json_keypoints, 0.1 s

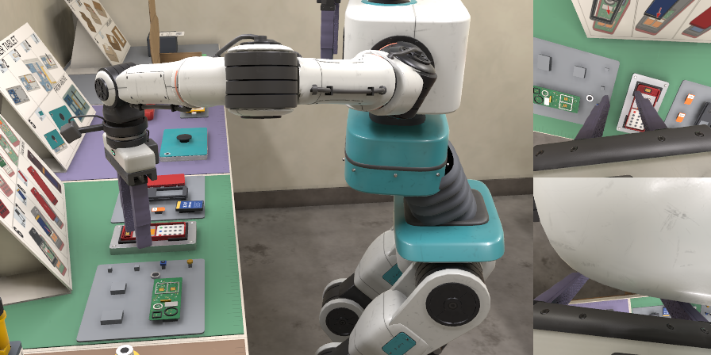R 185 -104 1059, 0 0 -100, 0 100 0, 128. L 470 330 851, 0 0 -100, 62 -78 0, 52. Base. Camera 88 1206 1371, 16 -90 -41, -99 -17 -1
{"right": {"points": [184.8, -104.5, 1179.3, 184.8, -178.5, 1059.3, 184.8, -30.5, 1059.3]}, "left": {"points": [469.8, 330.5, 971.3, 492.4, 301.7, 851.4, 447.2, 358.2, 851.1]}, "base": [0.0, 0.0, 0.000]}

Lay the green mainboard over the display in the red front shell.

{"right": {"points": [184.8, -104.4, 1179.4, 184.9, -178.5, 1059.4, 184.8, -30.5, 1059.3]}, "left": {"points": [447.5, 361.6, 971.5, 476.8, 340.6, 851.5, 417.0, 381.5, 851.6]}}
